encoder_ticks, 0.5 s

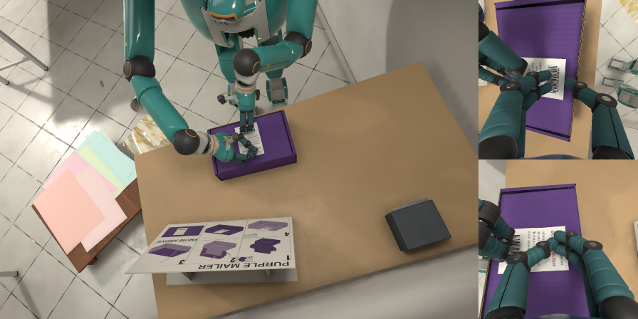R joints 64 25 -42 62 91 -75 24, 531 16 105, -11 66 -74, 99 17 0, 0, tips 0 -8 144, 12 1 146, -12 -1 143. L joints 38 -3 -21 108 10 -114 47, 438 -2 115, 29 -19 -94, -95 -17 -26, 20, tips 0 19 146, 12 -18 147, -12 -18 147. Torso joints 482. Base. Camera 877 138 1022, -32 -16 -93, 2 98 -18
2775,2332,1574,2756,3078,1190,2321,0,0,-8,144,12,1,146,-12,-1,143,2480,2009,1805,3276,2157,752,2582,20,0,19,146,12,-18,147,-12,-18,147,482,0,0,2048

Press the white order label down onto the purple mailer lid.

2766,2368,1588,2808,3074,1187,2372,0,0,-7,144,12,1,146,-12,4,146,2486,2027,1774,3332,2116,760,2584,21,0,19,146,12,-18,146,-12,-18,146,482,0,0,2048
